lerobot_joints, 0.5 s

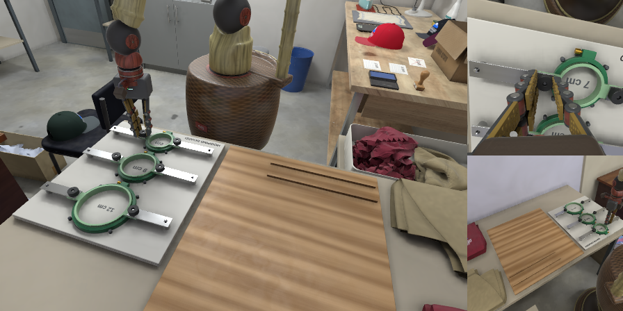R joints 5 2 42 112 0 24 142, 432 -34 61, 0 0 -100, -55 83 0, 22. Torso joints 214. Base. Camera 832 615 559, -62 -45 -64, -61 79 4
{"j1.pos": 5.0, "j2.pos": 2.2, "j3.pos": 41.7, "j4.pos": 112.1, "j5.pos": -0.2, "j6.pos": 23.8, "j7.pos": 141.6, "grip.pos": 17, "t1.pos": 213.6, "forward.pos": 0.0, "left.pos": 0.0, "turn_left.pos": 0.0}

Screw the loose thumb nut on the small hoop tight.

{"j1.pos": 4.9, "j2.pos": 2.0, "j3.pos": 41.7, "j4.pos": 112.3, "j5.pos": -0.1, "j6.pos": 23.6, "j7.pos": 143.1, "grip.pos": 25, "t1.pos": 213.6, "forward.pos": 0.1, "left.pos": 0.0, "turn_left.pos": 0.0}
